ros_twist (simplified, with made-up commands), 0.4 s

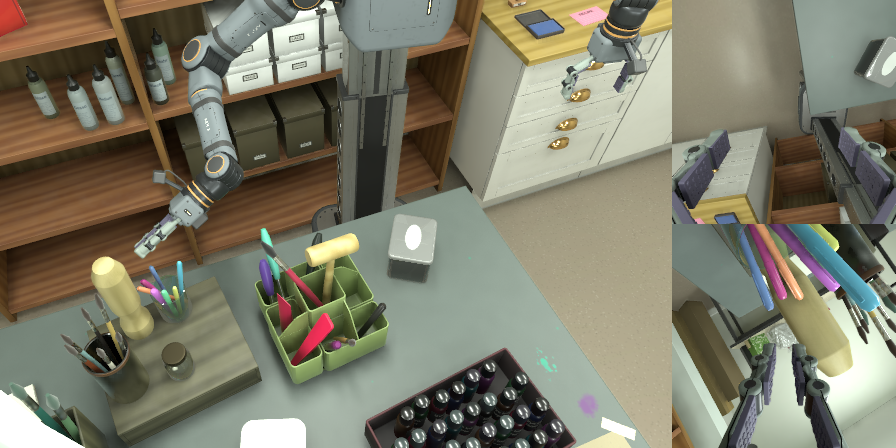R 481 -628 281, 42 -82 -40, 83 17 53, 17. L 403 337 480, 0 0 -100, 0 -100 0, 106. Camera 1224 -353 1240, -60 11 -79, 18 98 0

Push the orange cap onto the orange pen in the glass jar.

right_twist: {linear: {x: -0.004, y: -0.023, z: -0.005}, angular: {x: 0.48, y: -0.31, z: -0.42}}
right_gripper: {position: 0.017}
left_twist: {linear: {x: 0.000, y: 0.000, z: 0.000}, angular: {x: 0.00, y: 0.00, z: 0.00}}
left_gripper: {position: 0.106}
